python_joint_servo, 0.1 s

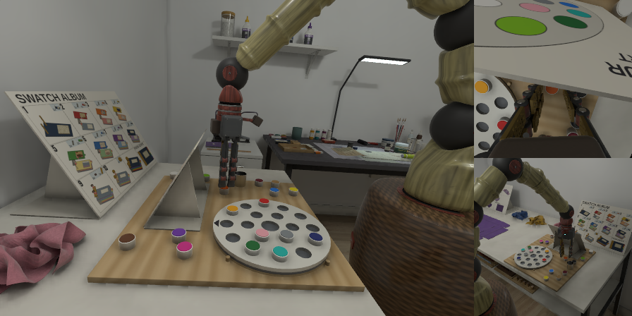R joints -15 16 28 92 0 43 -24, 581 150 63, 0 0 -100, 62 -78 0, 37. Torso joints 134. Base. Camera 334 701 299, 35 -89 -28, -92 -38 8
arm.servo_j([-0.264, 0.283, 0.485, 1.606, 0.000, 0.759, -0.410])
arm.gripper.move(0.037)
torso.move(0.134)
base.move(0.000, 0.000, 0.000)

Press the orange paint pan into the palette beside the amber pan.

arm.servo_j([-0.265, 0.284, 0.488, 1.608, -0.001, 0.751, -0.408])
